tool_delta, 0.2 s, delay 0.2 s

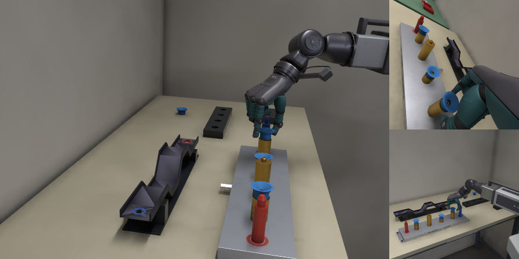R 172 290 879, -6 100 -2, -84 -6 -53, 26, tips 14 9 122, 16 68 123, 7 33 70, -8 28 64, -17 31 56. Base. Camera 1214, 1 32 95, 100 -4 0

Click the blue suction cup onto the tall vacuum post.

R500500500500500500504t499500500i504507500m500500500r500500499l501500501
